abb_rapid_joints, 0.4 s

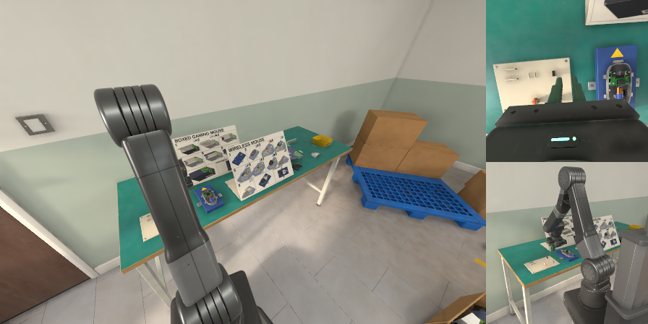R joints -14 35 101 -1 24 1, 560 59 84, 33 8 -94, 24 -97 0, 18. Torso joints 408. Base. Head -20 34. Camera -86 -30 687, 77 -28 -57, -35 -94 0
MoveAbsJ [-14.3,35.3,100.6,-0.9,24.4,1.5], vmax, fine, tool0;
g_MoveTo 17.7;
Set_torso [407.6];
Set_base [0.0,0.0,0.0];
Set_head [-20.2,34.4];

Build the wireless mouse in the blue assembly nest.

MoveAbsJ [-18.8,37.5,99.0,-4.2,23.7,8.6], vmax, fine, tool0;
